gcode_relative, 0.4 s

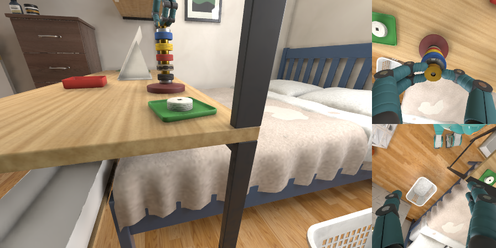R 335 -161 363, 0 0 -100, 0 100 0, 126, tips 0 -75 146, 12 74 147, -12 74 147. L 603 436 203, -1 1 -100, 41 91 0, 23, tips 0 21 129, 12 -19 131, -12 -20 130. Base. Head 34 23. Camera 167 52 107, 76 52 -39, 56 -83 0

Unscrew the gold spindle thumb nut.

T2 G91 G1 X0.5 Y0.5 Z-0.2 A0.2 B-0.2 C1.6 S7.6
T2 M100 (thumb) 0.0 -1.1 0.3
